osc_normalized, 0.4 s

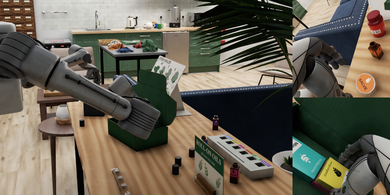R 614 -48 54, 0 0 -100, 100 1 0, 50, tips 13 15 134, 25 81 135, 7 81 135, -11 81 131. L 714 646 111, 0 0 -100, -91 -42 0, 63, tips 12 -11 134, 25 -90 135, 7 -90 136, -11 -91 132. Base. Camera -139 -1224 571, 53 81 -26, 83 -55 -1

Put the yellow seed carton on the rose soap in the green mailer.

[0.000, 0.000, 0.000, 0.000, 0.000, 0.000, -0.01, 0.019, -0.107, 0.013, 0.007, 0.063, 0.008, 0.001, 0.037, 0.008, 0.000, 0.020, 0.002, 0.000, 0.000, 0.000, 0.000, 0.000, 0.000, -0.21, 0.000, 0.000, 0.000, 0.000, 0.000, 0.000, 0.000, 0.000, 0.000, 0.000, 0.000, 0.000, 0.000, 0.000, 0.000]
